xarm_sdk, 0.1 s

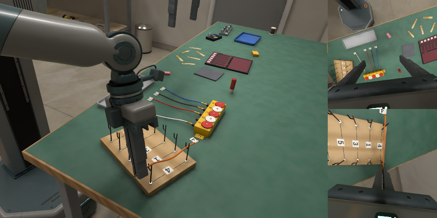R 780 -100 927, 29 -8 -95, 91 -28 30, 4. L 556 377 1122, 0 0 -100, 0 100 0, 128. Camera 1014 -377 1344, -46 68 -57, 80 60 7
right.set_servo_cartesian([780.1, -100.0, 926.6, 162.3, -0.5, 72.8])
right.set_gripper_position(26)
left.set_servo_cartesian([555.9, 377.2, 1122.2, -179.9, -0.1, -179.9])
left.set_gripper_position(850)

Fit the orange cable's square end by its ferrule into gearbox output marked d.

right.set_servo_cartesian([784.5, -81.6, 975.5, 162.4, -0.5, 72.8])
right.set_gripper_position(0)
left.set_servo_cartesian([555.6, 377.3, 1122.3, -179.9, -0.1, -179.9])
